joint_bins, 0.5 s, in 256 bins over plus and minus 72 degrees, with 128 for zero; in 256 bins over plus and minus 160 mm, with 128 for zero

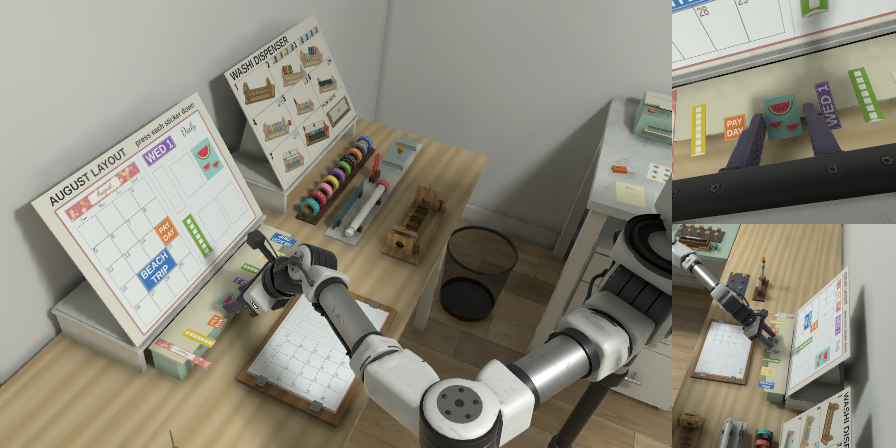R joints -47 86 98 103 129 52 -53, 881 -89 75, 66 -21 -72, -30 -95 0, 43. Torso joints 610. Camera 645 632 908, 6 -76 -65, -99 -14 7

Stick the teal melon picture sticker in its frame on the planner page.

128 128 128 128 128 128 128 82 128
